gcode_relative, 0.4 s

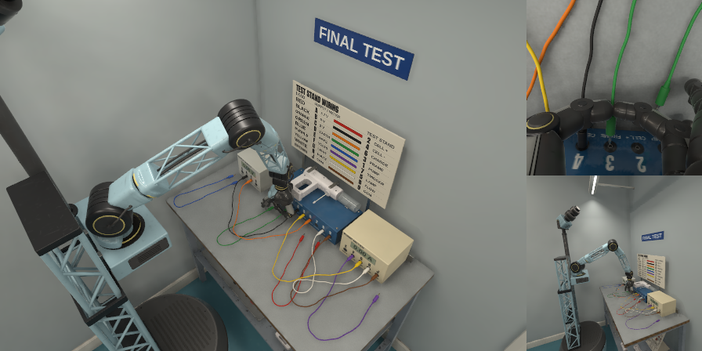R 704 -104 29, 2 0 -100, -1 100 0, 0, tips 0 -13 158, 30 98 175, 0 7 161, -30 107 171. Camera -34 -911 1326, 45 56 -69, 76 -65 -4

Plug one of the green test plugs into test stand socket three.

G91 G1 X8.3 Y0.0 Z-3.8 A-0.4 B0.3 C0.8 S0.0
M100 (thumb) 0.0 -1.0 0.1
M100 (index) 0.0 3.7 -2.1
M100 (ring) 0.0 2.6 -1.3
